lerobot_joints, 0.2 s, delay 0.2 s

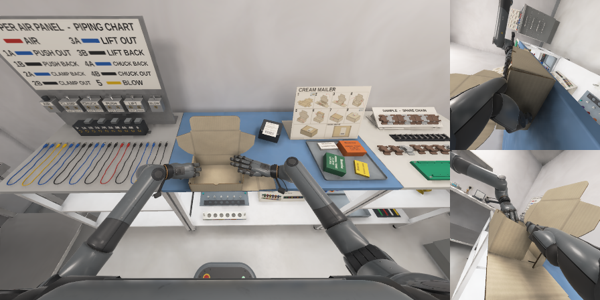R joints 9 29 -17 88 101 -56 -70, 521 -95 872, 8 59 -80, 39 72 57, 28, tips 55 104 74, 33 143 97, 6 153 101, -22 143 98. L joints -1 32 -17 109 67 -50 -87, 532 156 888, 59 -14 -80, -1 98 -18, 6, tips 17 -37 122, 25 -60 123, 6 -61 124, -14 -63 121. Torso joints 763. Base. Head 0 49. Camera 124 0 1515, 66 0 -75, 0 -100 0
{"right_j1.pos": 9.4, "right_j2.pos": 29.1, "right_j3.pos": -17.3, "right_j4.pos": 87.8, "right_j5.pos": 100.7, "right_j6.pos": -56.1, "right_j7.pos": -69.7, "right_grip.pos": 29, "right_thumb_x.pos": 55.2, "right_thumb_y.pos": 103.9, "right_thumb_z.pos": 73.9, "right_index_x.pos": 33.3, "right_index_y.pos": 143.0, "right_index_z.pos": 96.6, "right_middle_x.pos": 5.6, "right_middle_y.pos": 153.1, "right_middle_z.pos": 101.4, "right_ring_x.pos": -21.7, "right_ring_y.pos": 143.0, "right_ring_z.pos": 97.8, "left_j1.pos": -1.4, "left_j2.pos": 31.8, "left_j3.pos": -16.8, "left_j4.pos": 109.4, "left_j5.pos": 66.6, "left_j6.pos": -49.7, "left_j7.pos": -86.8, "left_grip.pos": 6, "left_thumb_x.pos": 17.4, "left_thumb_y.pos": -37.5, "left_thumb_z.pos": 122.0, "left_index_x.pos": 24.7, "left_index_y.pos": -59.6, "left_index_z.pos": 122.8, "left_middle_x.pos": 5.6, "left_middle_y.pos": -60.5, "left_middle_z.pos": 123.5, "left_ring_x.pos": -14.0, "left_ring_y.pos": -62.9, "left_ring_z.pos": 120.7, "t1.pos": 762.8, "forward.pos": 0.0, "left.pos": 0.0, "turn_left.pos": 0.0, "pan.pos": 0.0, "tilt.pos": 48.6}

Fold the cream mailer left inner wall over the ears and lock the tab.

{"right_j1.pos": 9.7, "right_j2.pos": 28.8, "right_j3.pos": -17.6, "right_j4.pos": 86.9, "right_j5.pos": 100.5, "right_j6.pos": -56.2, "right_j7.pos": -70.2, "right_grip.pos": 30, "right_thumb_x.pos": 59.6, "right_thumb_y.pos": 102.3, "right_thumb_z.pos": 74.0, "right_index_x.pos": 33.2, "right_index_y.pos": 143.1, "right_index_z.pos": 96.7, "right_middle_x.pos": 5.6, "right_middle_y.pos": 153.2, "right_middle_z.pos": 101.2, "right_ring_x.pos": -21.7, "right_ring_y.pos": 142.4, "right_ring_z.pos": 98.9, "left_j1.pos": -0.9, "left_j2.pos": 31.1, "left_j3.pos": -18.1, "left_j4.pos": 106.9, "left_j5.pos": 65.4, "left_j6.pos": -48.9, "left_j7.pos": -87.6, "left_grip.pos": 0, "left_thumb_x.pos": 18.2, "left_thumb_y.pos": -44.4, "left_thumb_z.pos": 120.0, "left_index_x.pos": 24.8, "left_index_y.pos": -57.5, "left_index_z.pos": 122.2, "left_middle_x.pos": 5.6, "left_middle_y.pos": -57.5, "left_middle_z.pos": 123.5, "left_ring_x.pos": -14.0, "left_ring_y.pos": -61.8, "left_ring_z.pos": 120.6, "t1.pos": 761.3, "forward.pos": 0.0, "left.pos": 0.0, "turn_left.pos": 0.0, "pan.pos": -0.1, "tilt.pos": 48.6}
